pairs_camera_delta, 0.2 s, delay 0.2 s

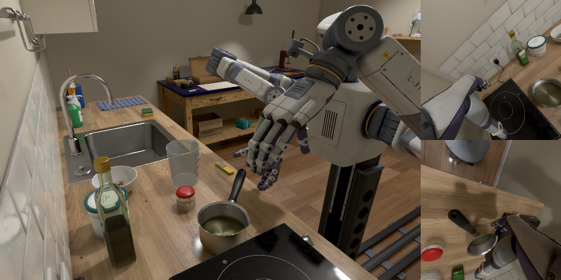R 113 88 765, -78 62 -10, 62 79 3, 96, tips 15 -12 123, 21 106 124, 4 106 125, -13 107 122, -28 104 102. L 124 27 469, 2 91 42, 90 -19 38, 96, tips 15 12 123, 21 -106 124, 4 -106 125, -13 -107 122, -28 -104 102. Base. Camera 554, -2 -91 -42

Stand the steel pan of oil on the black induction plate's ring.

R: position x=+0 y=-14 z=+35 rotation rx=+10.7 ry=-0.3 rz=+4.9 thumb thumb_x=+0 thumb_y=+0 thumb_z=+0 index index_x=+0 index_y=+0 index_z=+0 ring ring_x=+0 ring_y=+0 ring_z=+0 little little_x=+0 little_y=+0 little_z=+0 | L: position x=+0 y=+0 z=+0 | base forward=+0 left=+0 turn_left=+0.0
